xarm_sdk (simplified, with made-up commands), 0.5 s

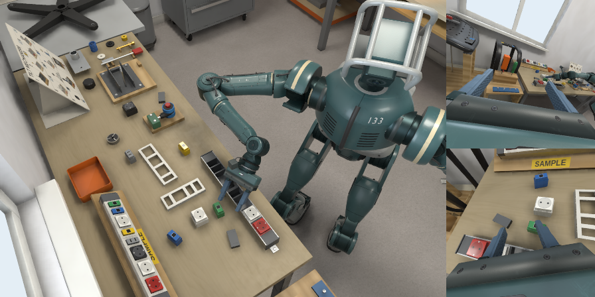R 490 -227 841, 75 -3 -66, -5 -100 -1, 60. L 351 438 1037, 71 -70 -7, -69 -71 15, 110. Base. Camera 993 108 1893, -51 -36 -78, -56 83 -2
right.set_servo_cartesian([490.0, -226.6, 841.2, -179.2, -48.5, -3.5])
right.set_gripper_position(463)
left.set_servo_cartesian([351.5, 438.0, 1036.6, 114.8, -80.4, 20.9])
left.set_gripper_position(850)
base.move(0.0, 0.0, 0.0)

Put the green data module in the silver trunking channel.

right.set_servo_cartesian([494.4, -247.7, 831.8, -180.0, -46.3, -24.3])
left.set_servo_cartesian([351.5, 438.0, 1036.6, 114.6, -80.4, 21.0])
base.move(-0.1, -0.1, 0.0)
